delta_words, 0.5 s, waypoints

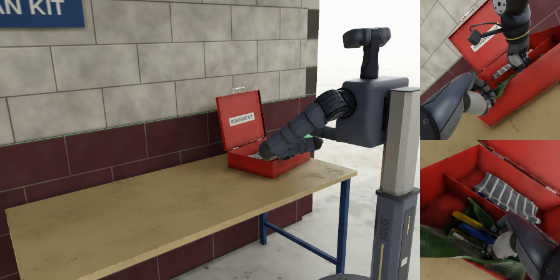R 413 651 1923, 1 96 -28, -74 20 65, 5, tips 15 33 124, 16 62 126, 7 45 63, -10 43 56, -22 42 51. L 395 591 1786, -31 88 37, 57 48 -67, 0, tips 16 -45 122, 20 -58 125, 4 -56 124, -13 -53 122, -28 -54 109. Base. Camera 697, -1 25 97, 100 4 0

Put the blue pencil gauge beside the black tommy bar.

R right 0 open 5t500496500i500502500m500500500r500500500l500500500 L right 0t501491496i500509497m500502499r500499500l500500500 B500500500
